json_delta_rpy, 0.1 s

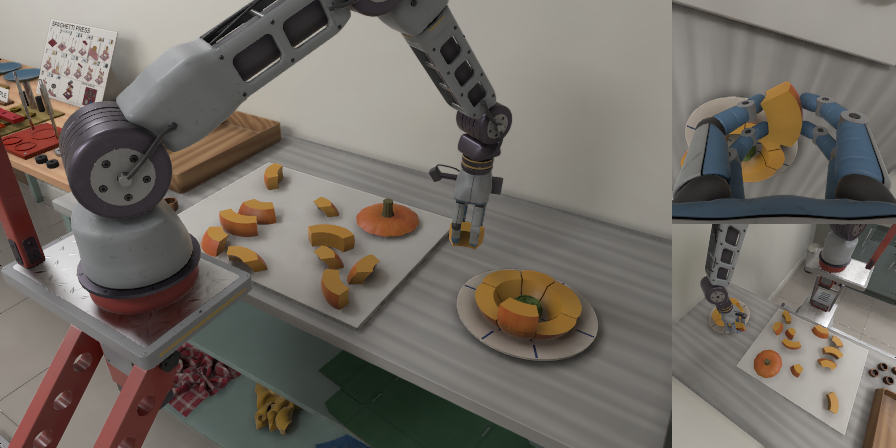R 761 -288 106, 0 2 -100, 97 26 1, 35, tips 18 -26 146, 18 24 146, -18 24 146, -18 -25 146. Base. Camera -193 -627 751, 69 49 -54, 57 -82 -2

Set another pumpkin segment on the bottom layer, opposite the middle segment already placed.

{"arm": {"position": {"x": 2.5, "y": -23.2, "z": -2.6}, "rotation": {"roll": 0.0, "pitch": -0.1, "yaw": -2.1}, "grip": 0.16}}
